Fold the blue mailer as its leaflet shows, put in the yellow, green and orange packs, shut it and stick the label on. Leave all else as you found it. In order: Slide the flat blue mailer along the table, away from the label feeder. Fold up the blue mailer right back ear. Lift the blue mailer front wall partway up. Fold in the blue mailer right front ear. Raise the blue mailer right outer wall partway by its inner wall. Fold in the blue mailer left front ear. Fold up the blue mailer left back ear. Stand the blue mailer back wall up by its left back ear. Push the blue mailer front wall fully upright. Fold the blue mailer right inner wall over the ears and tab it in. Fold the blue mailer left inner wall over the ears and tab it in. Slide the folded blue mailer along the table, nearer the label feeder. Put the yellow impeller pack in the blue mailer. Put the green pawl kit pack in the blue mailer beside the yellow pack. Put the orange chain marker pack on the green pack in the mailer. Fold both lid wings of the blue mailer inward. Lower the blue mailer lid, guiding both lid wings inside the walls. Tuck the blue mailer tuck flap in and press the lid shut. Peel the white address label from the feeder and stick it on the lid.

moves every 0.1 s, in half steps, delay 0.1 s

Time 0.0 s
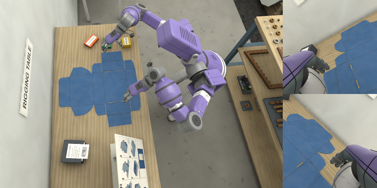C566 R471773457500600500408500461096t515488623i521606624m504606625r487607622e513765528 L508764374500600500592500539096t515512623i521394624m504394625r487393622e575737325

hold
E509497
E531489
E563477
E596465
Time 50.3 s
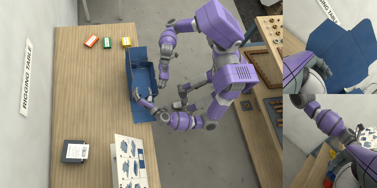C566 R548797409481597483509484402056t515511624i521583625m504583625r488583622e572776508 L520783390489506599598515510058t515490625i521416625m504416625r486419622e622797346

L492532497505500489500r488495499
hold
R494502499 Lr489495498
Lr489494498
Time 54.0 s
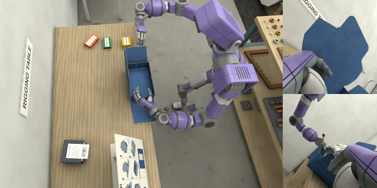C566 R507787480488580441524445420056t515511624i521583625m504583625r487583622e579760530 L521786390489511599595529507052t519485625i521419625m504417625r490415621e621798349

R413500467497494506500e407494422 Li500504500
R447494455503498504500 Lt496500499i500501500m500501500
R475488439512500503500 Lt496505500i500498500m500499500
R497482425518504504500 Lt496508500i500497500
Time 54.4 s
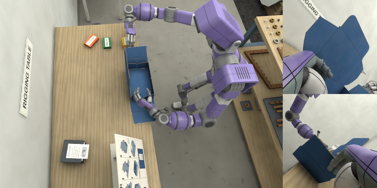C566 R498785470486582444527449418056t515511624i521583625m504583625r487583622e566759519 L521786390489511599595530508044t519479624i521420625m505418625r492414622e622798349

R508476414522506505500 Li500497500
R513476413522506505500 Lt496509500m499499500
R513482413520506504500e498492504
R512492417517506506500 Lt495508500i500499500
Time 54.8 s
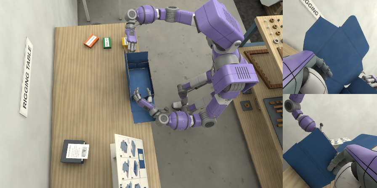C566 R500780452480589459524464410056t515511624i521583625m504583625r487583622e567758520 L521786390489510599595529508049t521482624i521418625m504417625r492414622e622798349

R512504421515504506500
R509516423511504505500 Li500499500
R509532429509504505500
R509548439506502503500i500508501 Lt494507500
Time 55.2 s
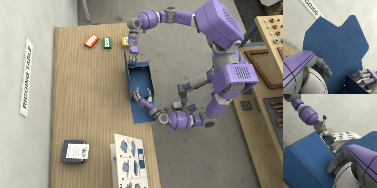C566 R502783438475591467523472407053t515511624i521578625m504583625r487583622e564760516 L521786390489511599595529508050t521482624i521417625m504417625r492414622e621798349

R507544461i500507501
R502522484i500505500
R498508498i501502500
hold
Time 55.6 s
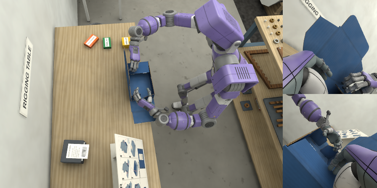C566 R504789433475591468523473406058t515511624i521585625m504583625r487583622e564762514 L521786390489511599595529508051t521483625i521417625m504417625r492414622e622798349

Ri501499500
Ri501500500m500499500r500499500
R498506500506500503500i500495500m500495500r500495500
R498508500511502507500
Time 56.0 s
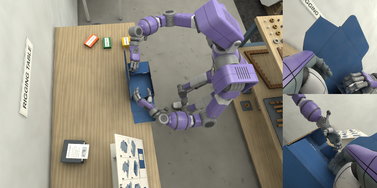C566 R504789433473592470523476406057t515511624i521585625m504580625r487580622e564762514 L521786390489511599595529508051t521483625i521417625m504417625r492414622e622798349

R496510500513504510500m500495500r500495500
R496510500513506510500i500495500
R496510500513506510500i500495500
R496510500513504510500i500494500m500498500r500499500
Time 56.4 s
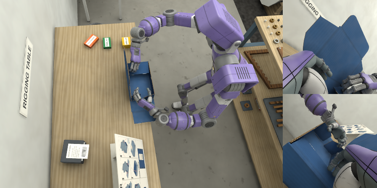C566 R503791434466592479521486403053t515511624i521582625m504576625r487577622e564761515 L521786390489510599595529508051t521483625i521417625m504417625r492414622e622798349

R496510502513504510500i500489500m500493500r500493500
R496512502513506510500i499500500m500489500r500489500
R496514502511504511500t500507500i500498500m500500499r500498500
R498514504506504515500t500509500i500499499m500503499e508496513
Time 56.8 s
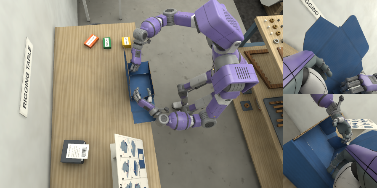C566 R503793434457590489518496402045t515514624i521578626m504571625r487570622e564761516 L521786390489510599595529508051t521483625i521417625m504417625r492414622e622798349

R497516506504504517500
R497518506502502516500t500507499i500495499m500498500r500499500
R495518505502502516500i500494500r500496500
R495520505502504516500t500504499i500494500m500496500
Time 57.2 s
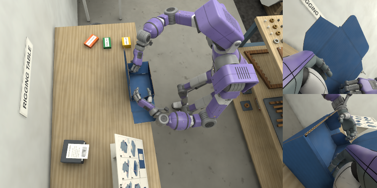C566 R502795436447584491516500401037t515522624i521577625m504571625r487571622e568761519 L521786390489511599595529508051t521483625i521417625m504417625r492414622e622798349

R495520507502504516500t500503500i500495500m500497500r500497500
R495520507504504515500t500503500i500495500m500497500r500498500
R495520507506504515500t500503500i500496500r500498500
R495522509506506513500t500503500i500496500m500497500r500497500
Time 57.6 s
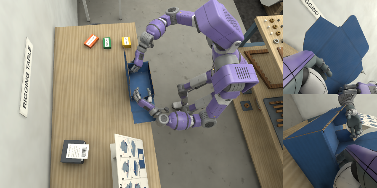C566 R501799437436577496512505401029t515526623i521572625m504568625r487567622e571763521 L521786390489511599595529508051t521484625i521417625m504417625r492414622e622798349

R497516508505506509500t500504500i500496500m500497500r500497500
Rt500504499i500495499m500496499
Rt500505499i500494499m500496499
Rt500504499i500494499m500496499
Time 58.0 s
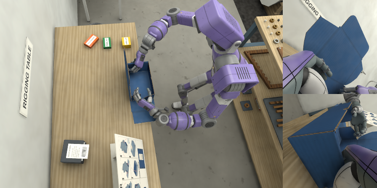C566 R501800437434575498510506401025t515530623i521571625m504568625r487565622e572764521 L521786390489510599595529508051t521484625i521417625m504417625r492414622e622798349

Rt500504499i500493499m500496499
Rt501504499m501496499
R498502500500500500500t501505499i500492499m501495499 L498502500500500500500
Rt501506498
